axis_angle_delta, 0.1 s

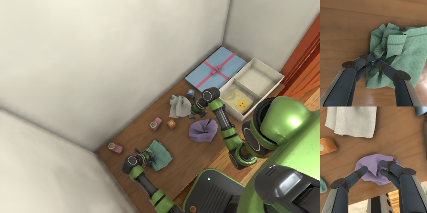R 389 -350 112, 0 0 -100, -57 -82 0, 25, tips 0 -22 145, 12 21 147, -12 21 147. L 517 29 23, -1 -6 -100, -26 -96 6, 0, tips 0 10 145, 12 -4 147, -12 -5 147. Base. Camera 185 80 1257, 35 -29 -89, -83 -54 -15

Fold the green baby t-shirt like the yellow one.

right position: 0.0 0.0 0.0; gripper: 2.6; thumb: 0.0 0.0 0.0; index: 0.0 0.0 0.0; middle: 0.0 0.0 0.0
left position: -0.1 -0.2 1.3; rotation: 0.96 -0.29 0.00 1.3; thumb: 0.0 -2.4 -1.3; index: 0.0 1.9 -1.0; middle: 0.0 1.9 -1.0
base: 0.0 0.0 0.0
